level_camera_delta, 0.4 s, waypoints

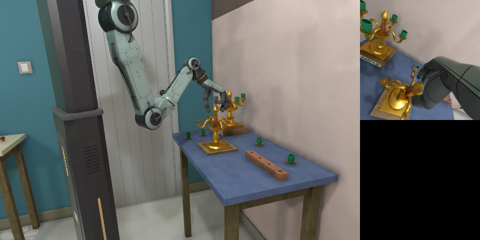R 173 249 1181, -1 100 0, 100 1 9, 52, tips 19 20 149, 30 92 150, 8 92 149, -13 50 77. Base. Camera 470, -1 25 97, 100 5 0

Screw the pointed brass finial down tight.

R510498500500500499498t500500500i500499501m500499501r500499502
